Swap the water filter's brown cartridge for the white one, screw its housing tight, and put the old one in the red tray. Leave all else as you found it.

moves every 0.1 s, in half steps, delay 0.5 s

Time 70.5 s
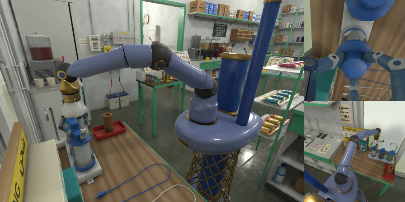C521 R424588386500600500593500537042t500472646i525515646m473514646e504512393

R500500500500394500500t500497502i502502502e499496510
R500500500500392500500i502502502m499501501
R500500500498392500500t500498501i502501501
R500498502498392500500i501501500
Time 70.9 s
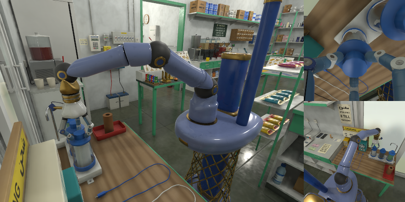C521 R424588386500600500544500590046t500469645i527515645m472515645e503510396

R502500502500394500500
R502500500500394500500
R500500500500392498500
R500500500500392498500
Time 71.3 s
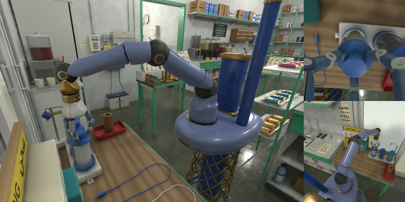C521 R424588385500600500464500593051t500466647i529517647m471517646e502509400

R500500500498394500500
R500498500498394500500
R500498500500394500500
R500500500500392500500
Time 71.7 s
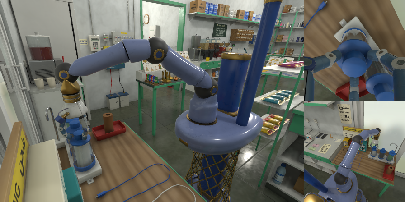C521 R424588386500600500408500538052t500466647i530517646m471517647e501508404

R500500500498392498500
R500500500498392498500
R500500500500392500500
R502500500500394500500
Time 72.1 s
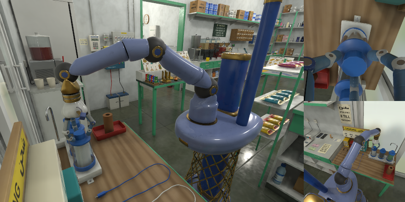C521 R424588386500600500409500459052t500466647i530517646m471517647e500507408

R500500500500394500500
R498500500498394500500
R500500500498392500500
R502500500500394500500
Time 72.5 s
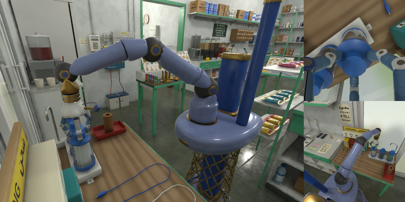C521 R424588386500600500467500406052t500466647i530517646m471517647e499507412

R502500500500392500500
R500498500498392500500
R500498500498394500500
R500500500500396500500
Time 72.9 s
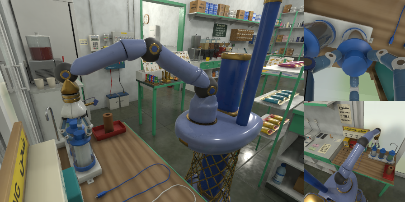C521 R424588386500600500546500411052t500466647i530517646m471517647e497508416

R500500500500406500500
R500500500498424500500t500503500i498499500m503499500
R500500500498450500500t500509500i493496500m507496500
R500500500500474500500t500512500i490494500m510494500
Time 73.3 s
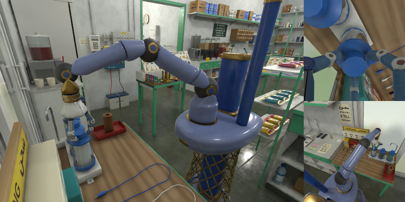C521 R424588386500600500596500472052t500466647i530517646m471517647e496509419

R500500500500494500500t500511500i490494500m510494500
R500500500500512500500t500504498i495497498m506497497
R502500500500540500500t500514493i482489491m519489490
R502502500500568500500t500524487i471484482m529482481
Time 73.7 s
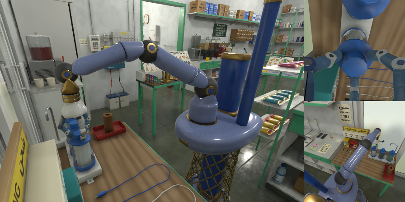C521 R424588386500600500596500529046t500469647i527516646m473516647e495510422

R500500500500588500500t500521490i475487486m524485486
R500498500502600500500t500520491
R500498500502604500500t500522489i472486484m527484484
R500498500500604500500t500524487i470484481m529482481
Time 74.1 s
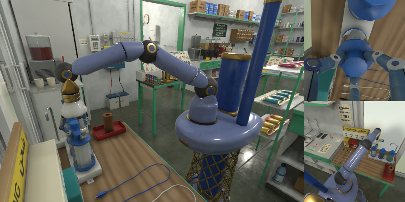C521 R424588386500600500598500520038t500473647i525513647m477514647e495510421

R502498500500602500500t500526487i468483480m530481480
R502498500502604500500t500525487
R500498500502604500500
R500498498500604500500
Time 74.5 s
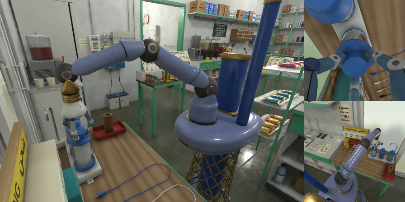C521 R424589386500600500587500450037t500474646i524513646m477513646e496509418

R500498498500604500500
R500498498502602500500
R500498498502602500500
R500498498500604500500
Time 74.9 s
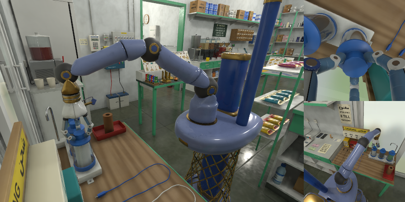C521 R424589386500600500527500404036t500474646i524513646m477513646e497508415

R500498498500604500500
R500498500502604500500
R500498500502604500500
R498498498502604500500
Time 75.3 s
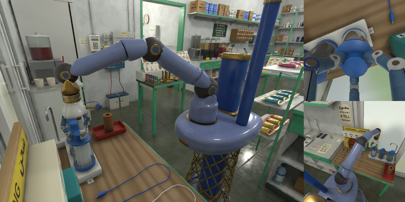C521 R424589386500600500451500413037t500474646i524513646m477513646e499507411

R498498498500604500500
R498498500500602500500
R498498500502604500500
R498498500502604500500
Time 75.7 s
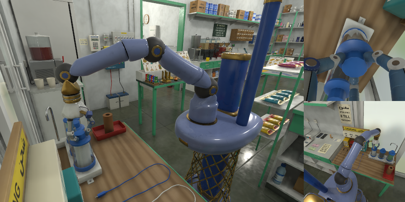C521 R424589386500600500404500473037t500474646i524513646m477513646e500507407

R498498500500604500500
R498498500500604500500
R498498500502602500500
R498498500502604500500
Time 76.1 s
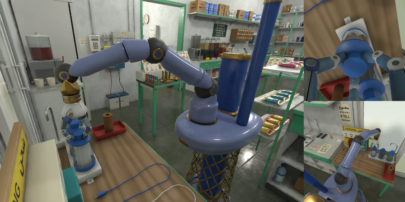C521 R424589386500600500413500550037t500474646i523513646m477512646e501508403

R500498500502604500500
R500498502502602502500
R500498502502602502500
R500498502500604500500
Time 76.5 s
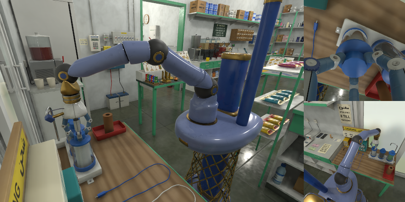C521 R424589386500600500474500597037t500474646i523513646m477512646e502510400

R498498502500604500500
R500498500502600500500
R500496500502582500500
R500496502500558500500
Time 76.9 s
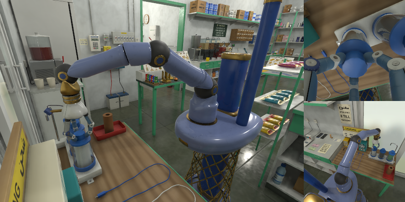C521 R424589386500600500549500587036t500474646i523513646m477512646e503511396

R500496502500530500500t500523489i472485483m529484483e501506490
R500496500500510500500t500524488i471484482m530484482
Rt500523489i472485483m529484483
Rt500518492i477488488m522487488
